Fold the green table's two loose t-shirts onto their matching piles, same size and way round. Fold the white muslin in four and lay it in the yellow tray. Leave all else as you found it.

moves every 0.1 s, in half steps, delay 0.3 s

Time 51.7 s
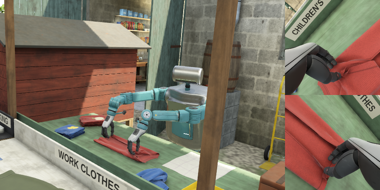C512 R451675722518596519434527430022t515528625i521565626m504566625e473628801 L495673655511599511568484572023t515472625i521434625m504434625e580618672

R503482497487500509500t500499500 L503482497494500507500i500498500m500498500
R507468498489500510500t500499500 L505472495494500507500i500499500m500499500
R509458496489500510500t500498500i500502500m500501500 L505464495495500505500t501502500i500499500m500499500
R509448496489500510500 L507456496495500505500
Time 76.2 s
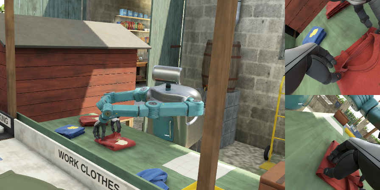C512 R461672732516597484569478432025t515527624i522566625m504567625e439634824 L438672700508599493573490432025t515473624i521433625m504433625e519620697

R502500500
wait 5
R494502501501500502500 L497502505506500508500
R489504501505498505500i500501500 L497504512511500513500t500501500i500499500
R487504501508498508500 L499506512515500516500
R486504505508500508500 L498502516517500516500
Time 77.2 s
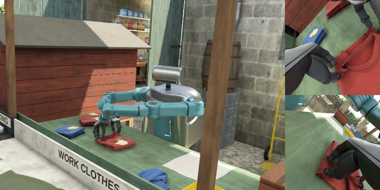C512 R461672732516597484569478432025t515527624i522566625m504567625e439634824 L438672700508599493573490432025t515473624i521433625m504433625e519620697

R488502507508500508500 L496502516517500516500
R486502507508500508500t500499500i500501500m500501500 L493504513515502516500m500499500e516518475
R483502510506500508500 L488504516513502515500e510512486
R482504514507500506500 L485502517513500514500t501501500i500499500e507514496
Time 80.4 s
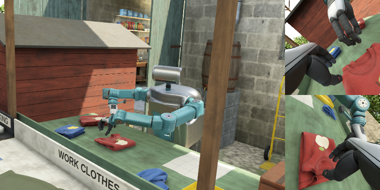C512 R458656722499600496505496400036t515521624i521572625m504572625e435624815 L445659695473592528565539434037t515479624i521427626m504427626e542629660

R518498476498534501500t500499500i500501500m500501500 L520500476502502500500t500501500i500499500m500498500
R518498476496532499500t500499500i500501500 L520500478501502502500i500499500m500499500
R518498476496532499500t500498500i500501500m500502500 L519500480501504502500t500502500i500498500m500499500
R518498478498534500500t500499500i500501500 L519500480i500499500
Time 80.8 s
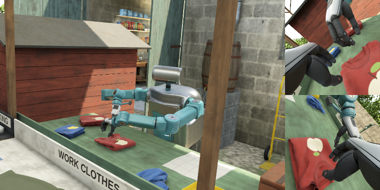C512 R461656715498600494480494402038t515520624i521574625m504573625e434624806 L450659690472592529563540433040t515481624i521426626m504426626e547629656

R520498478498534501500 L517502482502502500500
R521502481497534503500e512494435 L516500483504502501500
R523502481497534503500e514492434 L515500483
R523504481497532505500e519494431 L515502483501502502500
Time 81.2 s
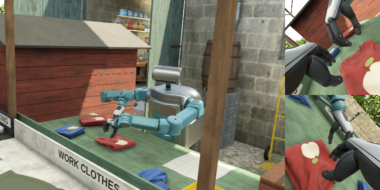C512 R465655710496600493456492410041t515519624i521575625m504575625e435625794 L454659685472591530561542432043t515482624i521424626m504424626e551630654

R523506481499532506500e524488430 L516506485501502502500
R525506483499534506500e526476430 L516506485
R526506486497534505500e529470433 L514504485502502500500
R526510486496532507500e532472436 L514506485504502501500
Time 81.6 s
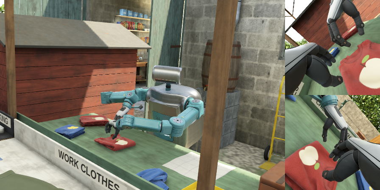C512 R469655706492599492435488425041t515519624i521575625m504576625e438624779 L457659682471590533560544432043t515482624i521424626m504424626e554632652

R526512486499532506500e539472435 L514508487501502502500
R530512487499532506500e544456437 L514510487501502502500
R530512489497534505500e550442440 L514510487
R527514490497534505500e557438444 L511510488502502500500
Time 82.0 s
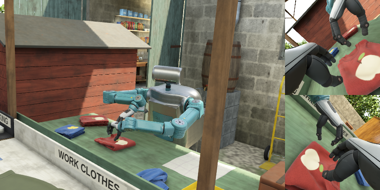C512 R474657703485599493419484443041t515519624i521575625m504576625e444618765 L461660679471589535558545433043t515482624i521424626m504424626e557633651

R529516491497534505500e561454445 L511512490501502502500
R529516491497532505500e562466449 L511512490
R531518491497532505500e565476452 L511514488502500500500
R532518494497534505500e566480457 L511512490504502501500
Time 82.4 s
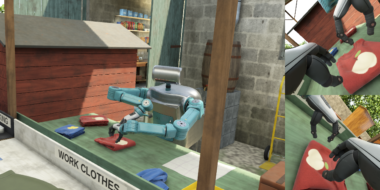C512 R480660700479598495409479465041t515519624i521575625m504576625e455607752 L463662676470588536557547432043t515482624i521424626m504424626e559635650

R532518496497534505500e565488461 L510514492
R532520494497532505500e564494464 L508516494501502502500
R532520496497530505500e561498470 L506514493
R521512497499518504500e540502481
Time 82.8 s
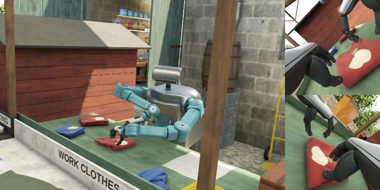C512 R487664698474597499404474490041t515519624i521575625m504576625e469601741 L466665674469587538556549433043t515482624i521424626m504424626e561637650

R506504499500506500500e512500495
hold
L500500500
hold
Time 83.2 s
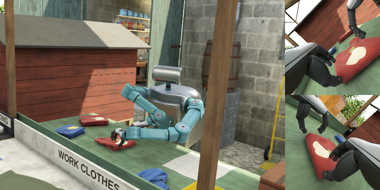C512 R493667697470595503405470510041t515519624i521575625m504576625e481601735 L467668672468587539554550432043t515482624i521424626m504424626e562639650

hold
R500514500 L500514500
R500528500e499524496 L500526500
R500534500e497532495 L500528502
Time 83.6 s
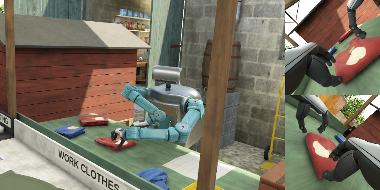C512 R493667698471596503405471510041t515519624i521575625m504576625e480601735 L467668672468587539554550432043t515482624i521424626m504424626e562639650

R498530500e499526496 L498524501
R498524500e497526497 L498522501
R498520500 L500518502
R500516502 L499512504
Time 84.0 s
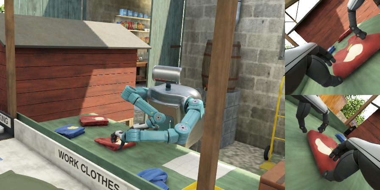C512 R493672698471596503405471510041t515519624i521575625m504576625e480605734 L467672673468587539554550433043t515482624i521424626m504424626e562641651

R500510502 L497508503
R498504501 L495506505
R494502501 L492504508
R492502500 L491504512
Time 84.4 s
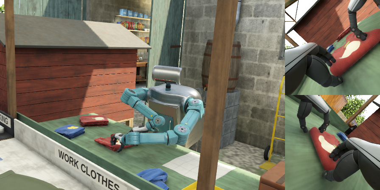C512 R492677698471596503405471510041t515519624i521575625m504576625e480609734 L467675673468587539554550433043t515482624i521424626m504424626e561643652

R492500500 L491504512
R492500500 L491504510t501502501
R494502501 L494504509
L497504505
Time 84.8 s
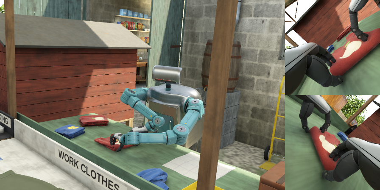C512 R492677698471596503405471510041t515519624i521575625m504576625e479609734 L465676674468587538555550432042t515482624i521424626m504424626e560643652

Rt500499500
Rt500501500i500498500m500498500 Lt500499500i500501500m500501500
Rt500504500i500497500 Li500502500
Rt501508499i500495499m501497499 Lt500497500i500503500m500503500
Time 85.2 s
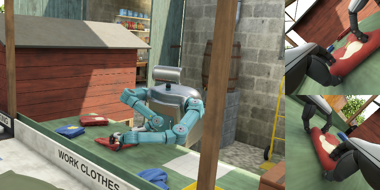C512 R491677698471596503405471510041t515519624i521575625m504575625e478609734 L464676676469587538555550432042t515482625i521424626m504424626e559643653

Rt501515497i500491498m501495498 L500506502t500496499i500503499m500502499
Rt501517496i500489497m500494498 Lt501490498i500507499m500504499
Rt501511498i500493499 Lt501487498i499509499m500505499
R500500500t500504500 Lt501488498i499508499
Rt500500501m500498501 L500502498t500491498i500506499m500505499
R500502500t500499501m500498501 Li500504499m500504500
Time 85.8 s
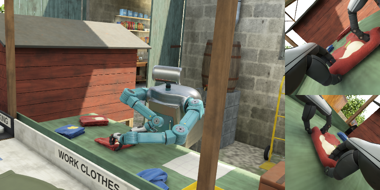C512 R490678698471596503405471510021t516532622i521566624m504570624e478609734 L464676676469587538555550432033t515476624i521429625m504427625e559643653

Rm500498501 L500502498t500499500i500502500
R500502500t500501500i500498500m500497500 L500504498i500502500m500502500
R502502500 L502504499t500499501i500502500m500502500
R502504500t500503500i500497500m500497500 L502504499t500497500i500503500m500503500
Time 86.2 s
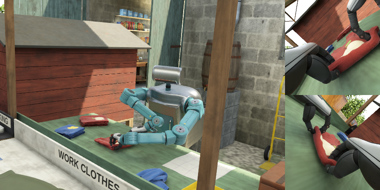C512 R490678698471596503405471510015t516535622i521563624m504567624e478609734 L464677676468587539554550432015t516464622i521437624m504433624e559644653

Rt500507498i500494499m500496499 L502504499t500494499i500505499m500504499
Rt500509497i500493498m500495499 L500504498t500493498i500506498m500504499
R500502500t501511496i499491497m500494498 L501506496t500493498i500506498m500504499
R502504500t501512495i499491497m500494498 Lt500491497i500507498m500504499
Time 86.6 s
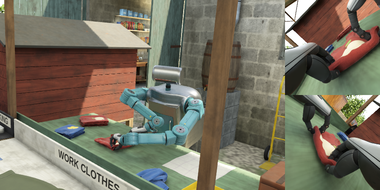C512 R491678698471596503405471510013t516536622i521562624m504565625e478610734 L464677676468587539554550433012t516464622i521438624m504435625e559644653

Rt501514495i499489497m501494498 L502504499t501488496i499510497m501505499
R502504499t501515494i500488496 L502504499t501485494i499512496m501506498
Rt502516493i500487495m500493498 L500506498t502483493i499514495m501507498
Rt502517493i499486495m500493498 L500506498
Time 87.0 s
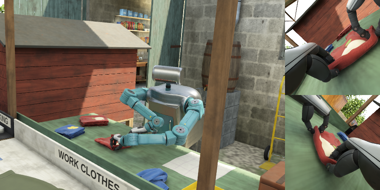C512 R491678698471596503405471510005t516540621i521559623m504561624e479610734 L465678675468587539554550433007t516461622i521440624m504439624e559644653

hold
R500504500m500493497 Lt501482493i500515495m500507498
Rt502518492i500485494m500492497 L500506498t502481492m500508497
Li499516494
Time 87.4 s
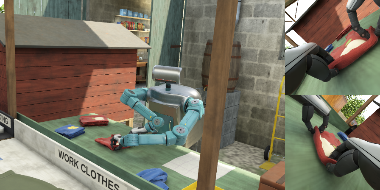C512 R491679698471596503405470510004t516541622i521559624m504560624e479610734 L465678675468587539554550433005t516460622i520440624m505440624e559645653

L500506498t501480492i499517494m500509497
hold
Rt501519492 Lt501480491
R502504500 Lt501479491i498518493m500510496
Rm501492497
Ri498485494
R500504500 Lt501478490
Rm500491497
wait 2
R500490502500500498500i498484494 L498492500
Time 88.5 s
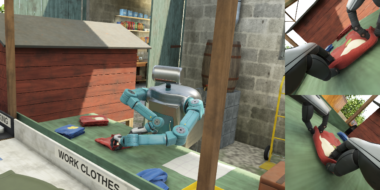C512 R491679698470596503405470510004t517541622i522559624m504560625e479610734 L465678675468586539554550433004t517460623i522441625m504441625e560645653

R498476501501500496500 L498478501499500498500e500478492
R495466503501498496500t502520492i499484494 L497468503497498497500
R495462505499498496500t502520491 L495462503497498497500i498518493
R494462507i500484493m501492496e486466513 L493460504
R492460506501500496500i499483493m501491496e488464514 L492458506497500497500m501509496
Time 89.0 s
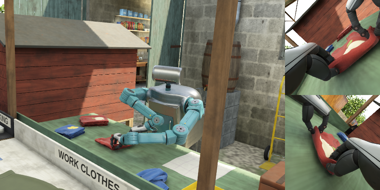C512 R491675698472596503405472510003t516540622i520558625m504559625e478609735 L465675675469587538555549432004t517460623i522441625m504441625e560643653

R494458509501500496500e486466515 L494458507
R492458508t502521491e485466517 L492458506499498498500
R489458510501498496500e483470518 L490458508497498497500
R489454512499496496500e482466522 L489452510495498497500
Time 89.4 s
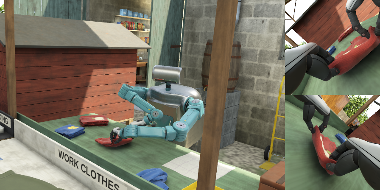C512 R489667700475597502404475509003t516540622i520558625m504559625e475602737 L464667676471589536556546432004t517460623i522441625m504442625e559637651

R486452513499496496500e477466527 L487452511497498497500
R484450515501496496500e478462530 L485448511497498497500
R482450516501498494500e480462532 L485450511495498497500e489480503
R482450516501498494500e483454535 L483448512495498497500e482464506
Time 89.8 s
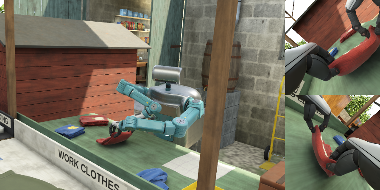C512 R487657702477597501403477507003t516540623i520558625m504559625e471595742 L462657678472590533558543431004t517460623i522442625m504442625e557631650

R482452516501496496500e490448539 L483450512497498495500e482456508
R482452516499496496500e494446542 L485448513497496497500
R481454518500496498500e497444545 L485456513497494497500
R480456516500494500500e501446546 L483456510497492497500
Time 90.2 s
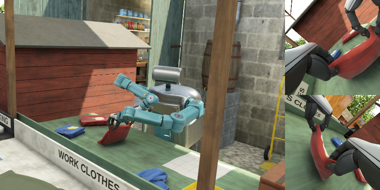C512 R483646705481598501402481505003t516540623i520558625m504559625e467586749 L458646680474592529560539431004t517461623i522442625m504442625e554625651

R481456518500494500500e503450546 L485456511497492497500
R481456518500494498500e503454548 L485458511497492497500t502477490
R479458518500494500500e503458548 L485456509497492497500
R479460518502494500500e497470545 L487458509497492497500m500510496
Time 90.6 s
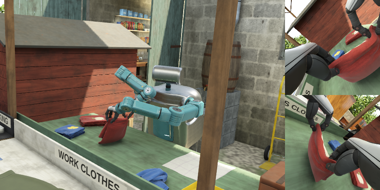C512 R479636709482598500402482501003t516540623i520558625m504559625e466574758 L455636683475593526565536433004t517461623i522442625m504442625e550616653

R480464516502492500500e490482541 L490462506497492497500
R478466513500492500500 L491466502497490497500
R478468513500488500500 L492468498499486498500i498518493
R477470511500484500500 L495470497499484498500
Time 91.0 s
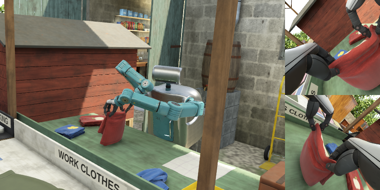C512 R475627713483598500402483496003t516540623i520558625m504559625e466565768 L452627685476595522569533436004t517461623i522442625m504442625e548609655

R475472508500482500500 L498472493499482498500t502476489i498518492
R474474506500482500500 L496472491499480498500
R472476503500482500500 L496476491499480498500t502475489
R470478503500482500500 L496478491498480500500
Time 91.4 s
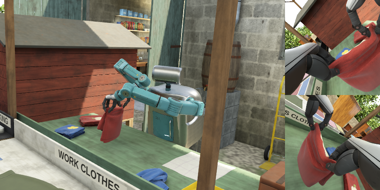C512 R470620715483598497403483486003t517540623i520558625m504559625e462564777 L451620685476595518576530443004t516461623i523442626m504442625e547603657

R471480501500482500500 L497480489498480500500
R472484497500482500500e474518529 L497484489499480498500
R472488495500480500500 L497488487500478498500
R470492495500478500500 L498492485500476498500e512474501
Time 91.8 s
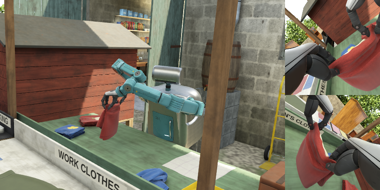C512 R464615716483598495405483473003t517540623i520558625m504558625e458565786 L450615682475596513584529455004t516461624i524443625m504442625e549598657

R469492490500478500500 L500490484500476500500e516472500
R468494488500478500500 L500490484498476500500
R466494486500476500500 L500494482499476498500
R465494485500476500500 L498494481500476500500
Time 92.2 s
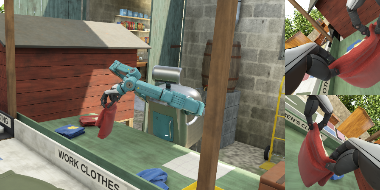C512 R458613714484598493411483458003t518540623i520558625m504558625e452569792 L450613679474596509591527470004t515461624i524443625m504442625e552593657

R467496484500476500500 L500496482500476500500
R466498481500478500500 L500498482500476498500
R466500481500478500500 L498498483500476500500
R466500481500476500500 L498498485498476500500
